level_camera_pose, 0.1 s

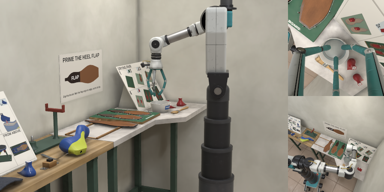R 64 434 2588, -2 100 0, 22 0 98, 35, tips 0 -24 200, 21 12 199, -21 12 199. Base. Camera 543, 0 17 99, 100 1 0
R516609897498600500522500598035t500500500i500500500m500500500 B500500500

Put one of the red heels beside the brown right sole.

R525609911499600500521500598036i500500501m500500501
